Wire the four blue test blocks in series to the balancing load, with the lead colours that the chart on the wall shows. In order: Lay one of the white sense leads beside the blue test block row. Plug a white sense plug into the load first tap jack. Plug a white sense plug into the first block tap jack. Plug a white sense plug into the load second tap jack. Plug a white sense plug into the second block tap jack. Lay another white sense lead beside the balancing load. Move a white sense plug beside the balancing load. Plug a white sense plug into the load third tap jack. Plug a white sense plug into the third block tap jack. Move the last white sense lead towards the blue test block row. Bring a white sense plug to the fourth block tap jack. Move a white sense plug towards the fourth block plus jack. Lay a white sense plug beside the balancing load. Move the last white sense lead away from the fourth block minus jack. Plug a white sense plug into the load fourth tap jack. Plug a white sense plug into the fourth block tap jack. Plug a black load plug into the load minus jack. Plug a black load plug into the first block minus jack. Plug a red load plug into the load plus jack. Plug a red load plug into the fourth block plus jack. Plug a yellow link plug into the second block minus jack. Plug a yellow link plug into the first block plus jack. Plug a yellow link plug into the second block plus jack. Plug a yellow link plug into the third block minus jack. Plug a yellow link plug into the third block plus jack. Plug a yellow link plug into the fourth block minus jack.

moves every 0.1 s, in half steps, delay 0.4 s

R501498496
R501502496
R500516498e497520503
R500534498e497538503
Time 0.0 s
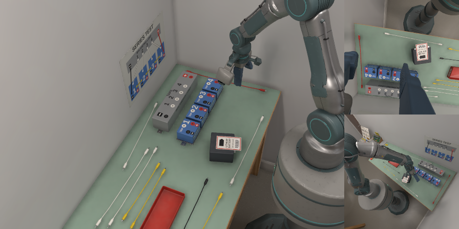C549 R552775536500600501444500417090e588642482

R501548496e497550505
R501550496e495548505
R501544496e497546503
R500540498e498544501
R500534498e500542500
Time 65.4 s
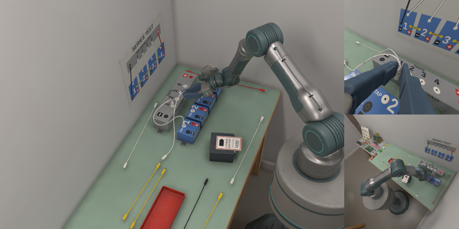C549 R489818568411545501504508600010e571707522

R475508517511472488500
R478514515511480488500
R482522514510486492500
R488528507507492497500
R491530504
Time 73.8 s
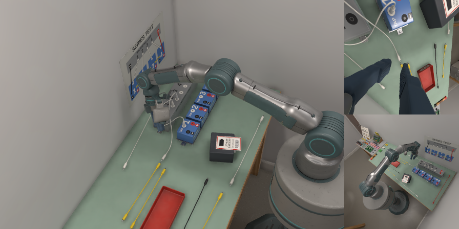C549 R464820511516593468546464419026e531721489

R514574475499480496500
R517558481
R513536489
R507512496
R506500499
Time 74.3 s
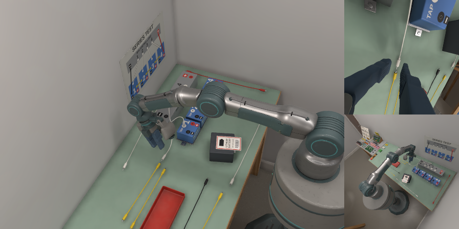C549 R463842503531593481580464453026e522740480

hold
hold
R510508502500500502492
R516520502
R516526500
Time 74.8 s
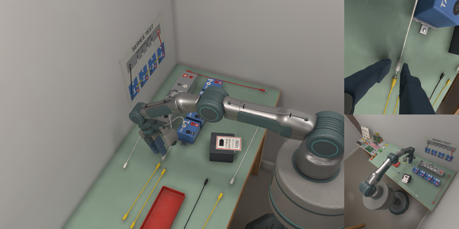C549 R465849501532593482581463454026e522745479

R511524498500500500495
R509522498
R509522496
R507512497
R507506497500500500495
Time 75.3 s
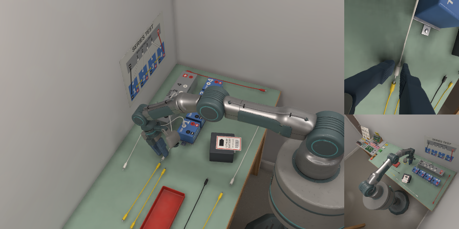C549 R467853501532593481581463454014e522746480

hold
R507506497500500500497
hold
hold
hold
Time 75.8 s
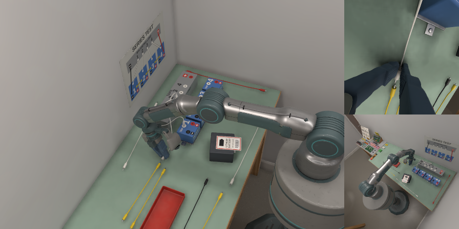C549 R467857501531593482581464454008e522748480

R507474497
R507440497498502500500
R503400497493518503500
R506384493485538503500
R504388493477556503500
R504406491469568501500
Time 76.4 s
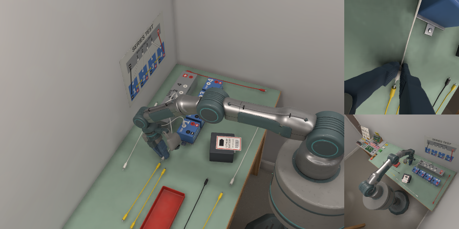C549 R468856501532593482581463454007e522746480

R502422490463574499500
R502426492460574497500
R503428495457572492500
R507432497455570489500
R510440509456568487500
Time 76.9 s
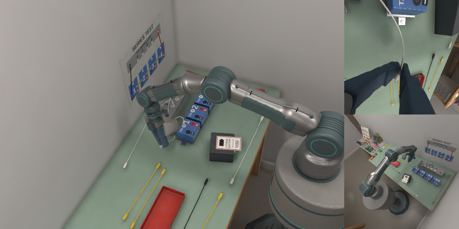C549 R468831499519589460561457434007e528725486

R516448518454566487500
R520458529452566486500
R523468534450564484500
R524478539449562482500
R525486541448558484500
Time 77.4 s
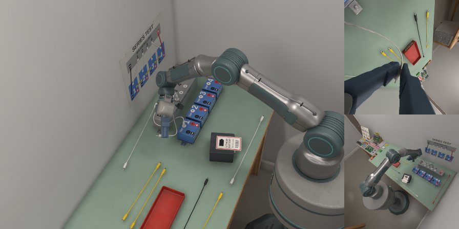C549 R469814498488568428512429431007e539715498

R525490543446558483500
R524494545446556483500
R524498545444556483500
R524500545444556485500
R524502547444554487500
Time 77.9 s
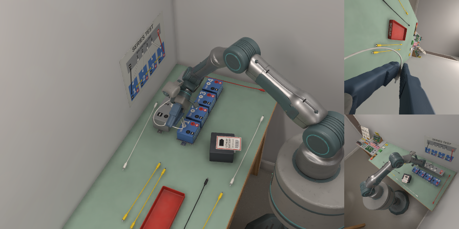C549 R475807508451537421471408475007e550714511

R525504549442554486500
R527508552441554488500
R527510552441552488500
R528512554443552490500
R530514556442554494500
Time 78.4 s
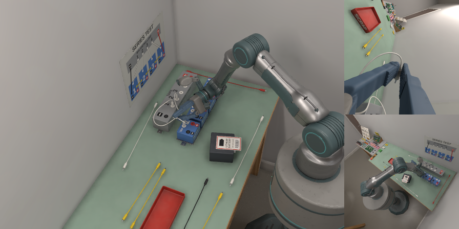C549 R481807520419511442461417539007e560717519

R535518562443556497500
R538522567443556499500
R542530576448556502500
R544542582454556503500
R541550580470544505500
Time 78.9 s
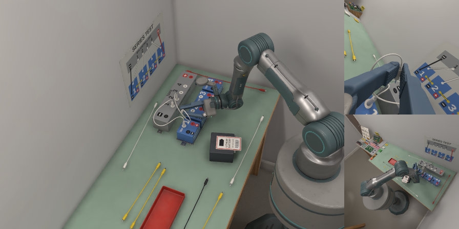C549 R488810535401499484487456589007e565720524

R529552567486528505500
R514550544497514503500
R502542525
R498524508
R500506500500500498500
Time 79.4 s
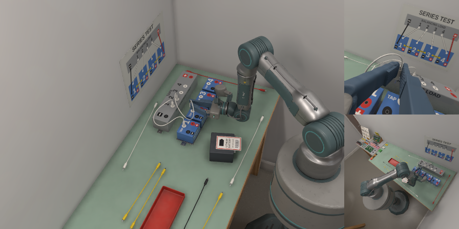C549 R499820555405500531531498595007e565726526

hold
hold
R499504498
R499512498
R499516496
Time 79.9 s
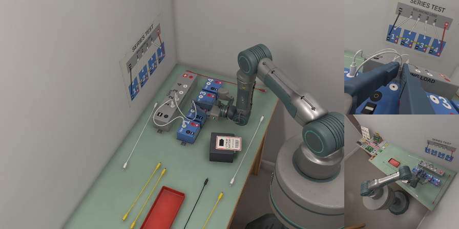C549 R500829562407499537537500593007e566736528

R501514496
hold
R500500498
hold
hold
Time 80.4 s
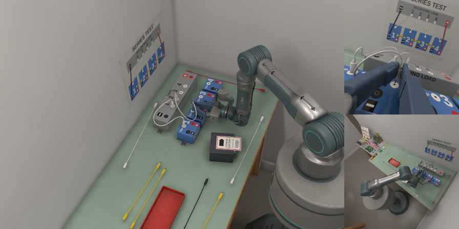C549 R500831562407499537537500593007e566738528

R501504496
R501508496
hold
hold
R500500498
R500498498500500500511
